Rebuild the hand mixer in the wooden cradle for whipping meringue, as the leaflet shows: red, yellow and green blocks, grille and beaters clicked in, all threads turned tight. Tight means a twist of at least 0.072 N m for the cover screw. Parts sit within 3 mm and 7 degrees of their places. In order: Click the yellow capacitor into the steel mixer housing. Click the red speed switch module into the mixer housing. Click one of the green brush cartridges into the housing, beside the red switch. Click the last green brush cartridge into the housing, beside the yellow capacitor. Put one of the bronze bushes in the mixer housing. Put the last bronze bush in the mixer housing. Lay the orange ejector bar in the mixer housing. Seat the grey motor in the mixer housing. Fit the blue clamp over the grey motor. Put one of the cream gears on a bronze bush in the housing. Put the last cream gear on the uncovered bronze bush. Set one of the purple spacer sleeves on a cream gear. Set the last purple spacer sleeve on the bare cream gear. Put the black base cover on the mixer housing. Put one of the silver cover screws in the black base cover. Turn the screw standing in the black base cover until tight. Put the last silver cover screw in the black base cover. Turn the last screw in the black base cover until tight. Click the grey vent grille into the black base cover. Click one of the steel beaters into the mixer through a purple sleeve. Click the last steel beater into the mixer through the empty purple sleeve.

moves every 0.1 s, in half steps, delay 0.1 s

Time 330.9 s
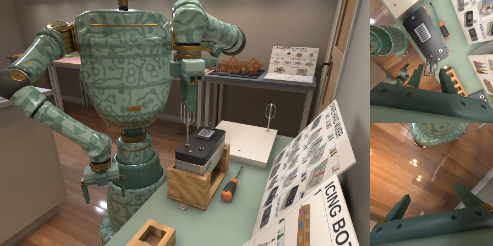C522 R430643420500600500596500528110e378538419 L504545401501600500532499405040e541509460

L520454523
L537468542
L557490562e563502550
L570510572
L574522577
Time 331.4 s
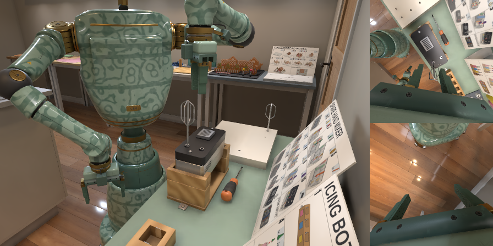C522 R430643420500600500596500528110e378538419 L515541412501600499532499405040e554506470

L575524578
L575522578
L575524578
L575524578
L574524580
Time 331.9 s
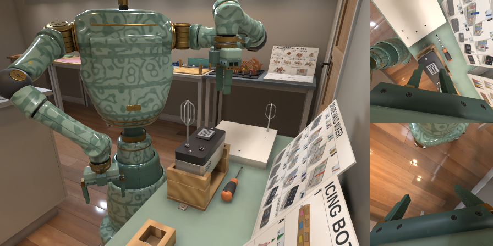C522 R430643420500600500596500528110e378538419 L537548435501600499532499405040e570510494

L574522580501502502500
L575522578
L575522578
L575522578
L574524577
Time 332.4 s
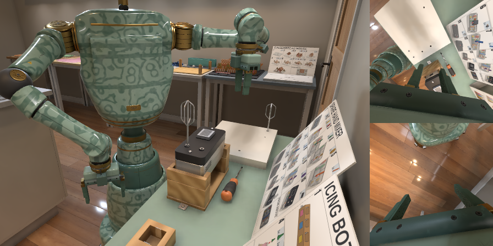C522 R430643420500600500596500528110e378538419 L555553454500600499531499405040e577512521

L574522577
L574522577
L574522577
L574522577
L574520577499502498500
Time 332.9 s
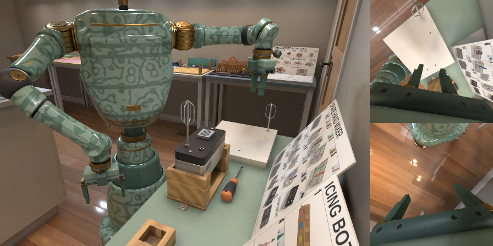C522 R430643420500600500596500528110e378538419 L575560474500600500531500405040e575507546

L574520577
L574522577
L569524573
L563528565e482496536
L549532551502500499500
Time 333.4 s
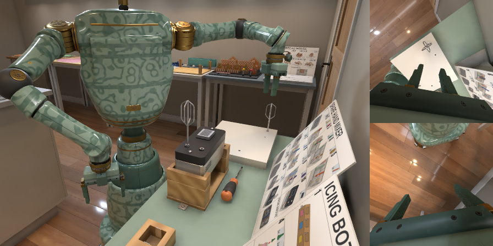C522 R430643421500600500596500528110e378538419 L594566494500600499530500405040e569502561

L532536536
L517532519
L505524506
L500512500
hold
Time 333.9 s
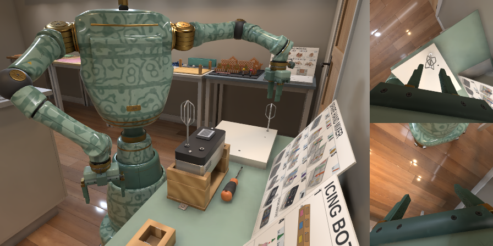C522 R430643420500600500596500528110e378538419 L598574499500600500530500405040e568503562

hold
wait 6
L497514502
L496530505
L498550504
L498564501500498500500
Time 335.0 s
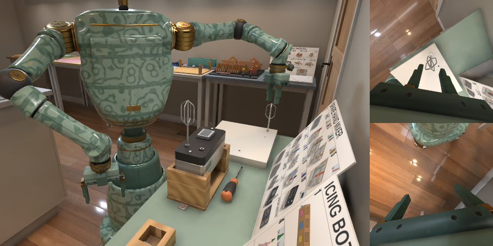C522 R430643421500600500596500528110e378538419 L598580499500600500530500405040e569503561

L498566501
L498560501
L498542501
L500526500499498498500
L498512501
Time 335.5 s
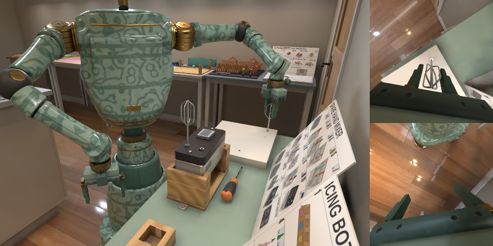C522 R430643420500600500596500528110e378538419 L598594499500600500532500405040e571505557

hold
hold
L500498500
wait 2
L500498500500500500471
hold
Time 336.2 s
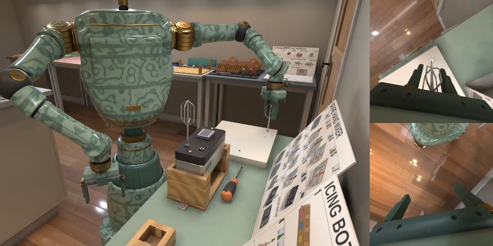C522 R430643420500600500596500528110e378538419 L598594499500600500532500405032e571505557

hold
hold
hold
hold
L498486501
L498470501
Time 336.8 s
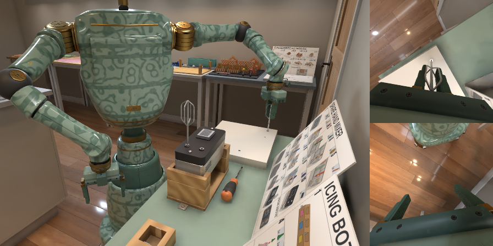C522 R431643420500600500596500528110e378538419 L598593499500600500532500405022e571505558

L500462500
L499462498e494498512
L491456489e496502508
L482448476
L463450452
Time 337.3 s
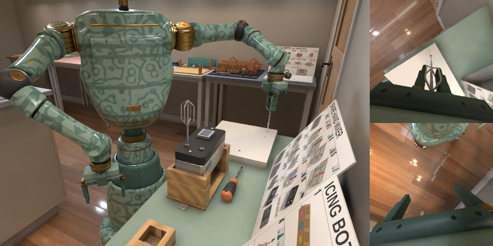C522 R431643421500600500596500528110e378538419 L596582497501600500532499405022e569504560

L445458429
L435468416
L434474414
L434474414
L436474413
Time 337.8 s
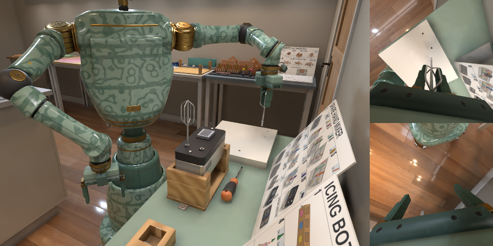C522 R430643420500600500596500528110e378538419 L580573476501600500532500405022e575508547

L436474413
L437474415
L435474416e506520410
L435474416e501508406
L434472414e494504401
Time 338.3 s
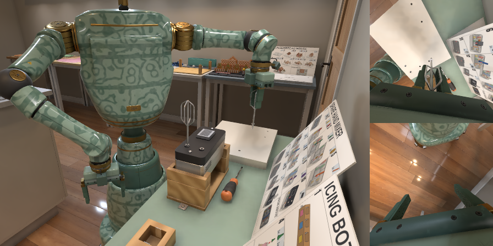C522 R431643420500600500596500528110e378538419 L563566452501600500532500405022e577514523

L434472414e487508401
L435474416e480504402
L435474416
L435474416
L435474416
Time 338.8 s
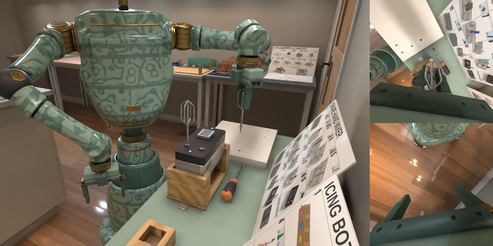C522 R430643420500600500596500528110e378538419 L544558427501600500532500405022e571514496

L435474416
L434474414498500501500
L435474416
L435476416
L439480418
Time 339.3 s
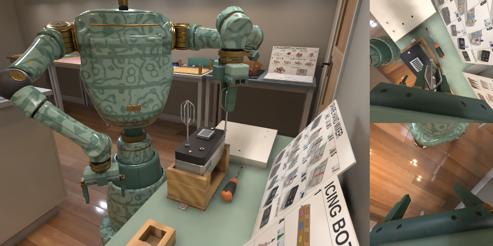C522 R430643420500600500596500528110e378538419 L529552406500600501532501405022e555510472

L443488425
L448504452
L454516480
L466514498
L476506508
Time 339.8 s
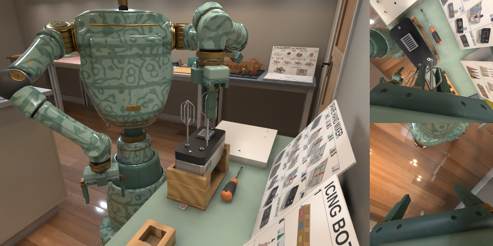C522 R430643420500600500596500528110e378538419 L515553395500600499532499405022e542509461

hold
L496500505
hold
hold
L500498500
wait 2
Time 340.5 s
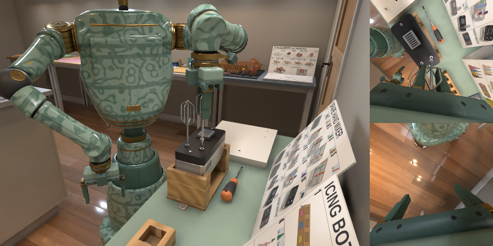C522 R430643420500600500596500528110e378538419 L514553396500600500532500405022e543510461

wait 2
L500500503
L501504502
L501508502
L500508500
L498508501
L498510501
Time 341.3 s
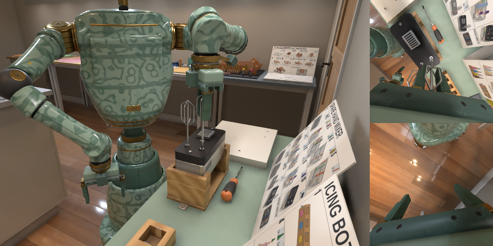C522 R430643420500600500596500528110e378538419 L514555396500600500532500405022e543511461

L501510502
L500498500
L500498500
hold
L500500503
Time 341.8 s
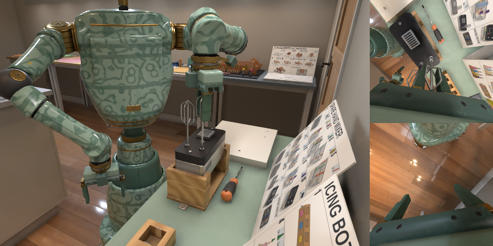C522 R431643420500600500596500528110e378538419 L514555396500600500532500405022e543511461

hold
hold
L501492502
L501484502
L501486502
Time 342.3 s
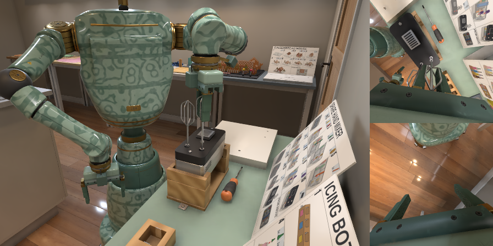C522 R430643420500600500596500528110e378538419 L514554396500600500532500405022e543510461

hold
hold
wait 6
L500502503
L500504503
L500508503
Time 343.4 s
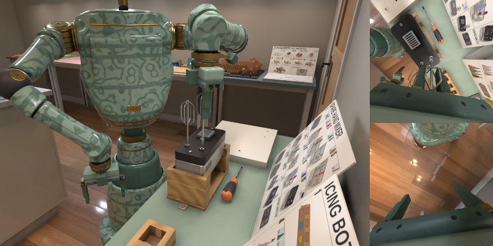C522 R430643420500600500596500528110e378538419 L514554396500600500532500405022e543510462

L500510500
L500510500
L498508501
L500510503
L501510502
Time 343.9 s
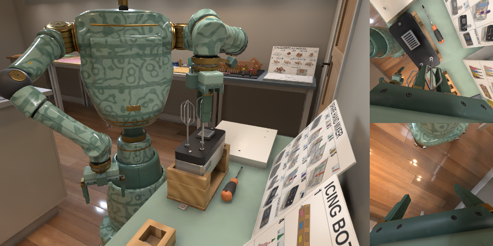C522 R430643420500600500596500528110e378538419 L514557396500600500532500405022e543512462

L500506500
hold
L500504500
hold
hold
L501506502
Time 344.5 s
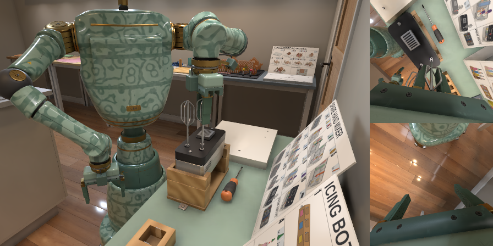C522 R430643421500600500596500528110e378538419 L514557396500600500532500405022e543512462

L500508500
L500512500
L500512500
L500512503
L500514503
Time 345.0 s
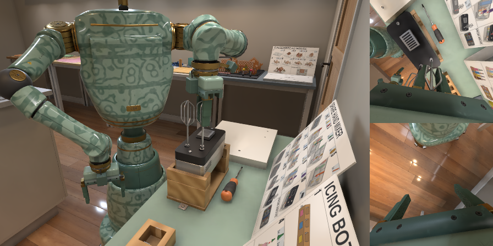C522 R430643421500600500596500528110e378538419 L514559396500600499532499405022e543513462

L500516500
L500518500
L500518500
hold
L500508500
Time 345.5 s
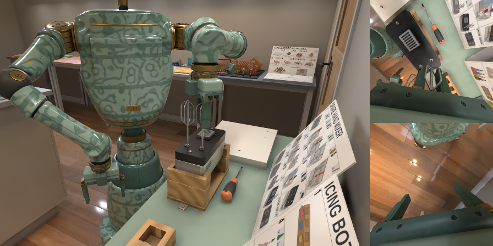C522 R430643421500600500596500528110e378538419 L514561396500600500532500405022e543514462

L500502500
L500500500
hold
L501498502
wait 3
L498498501500500500540
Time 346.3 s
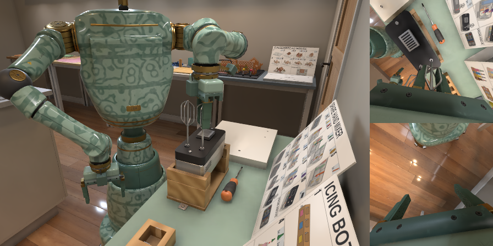C522 R430643420500600500596500528110e378538419 L514561396500600500532500405022e543514462

L498498501500500500540
L500500500499500498524
L500500500
L498500501500500500500
hold
hold
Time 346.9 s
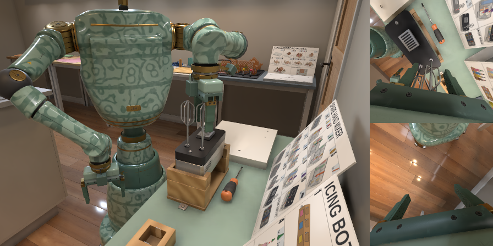C522 R430643420500600500596500528110e378538419 L514561396500600499532499405064e543514462

L501482502
L501462502
L500438500
L498418501
L496406505
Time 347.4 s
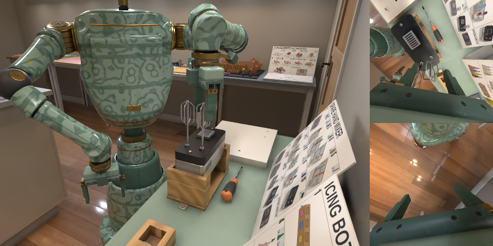C522 R430643420500600500596500528110e378538419 L514546396500600499532499405064e543506461

L491406515
L475428539
L462454565
L456474574
L456486571
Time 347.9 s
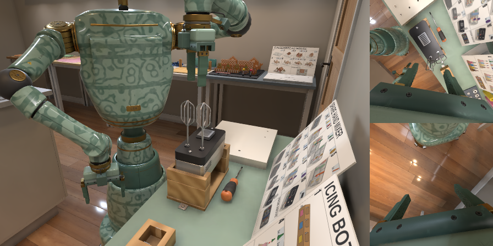C522 R430643421500600500596500528110e378538419 L506532409500600498532498405064e547494466

L461494560
L469494549
L478496534
L487498523
L494500512
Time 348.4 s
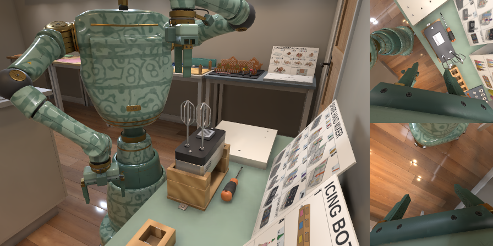C522 R430643420500600500596500528110e378538419 L500531419500600499532499405064e549491469

hold
L498498501
hold
hold
hold
hold
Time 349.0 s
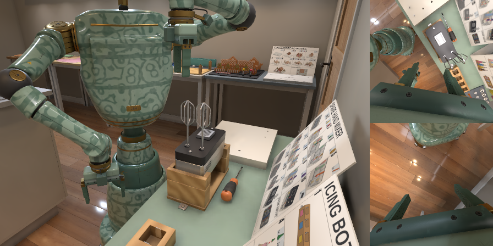C522 R430643420500600500596500528110e378538419 L500530419500600499532499405064e549491469

hold
hold
hold
hold
hold
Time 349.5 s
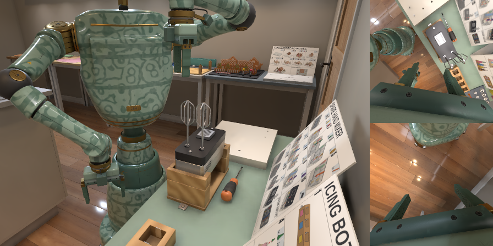C522 R430643420500600500596500528110e378538419 L500530419500600499532499405064e549491469

done
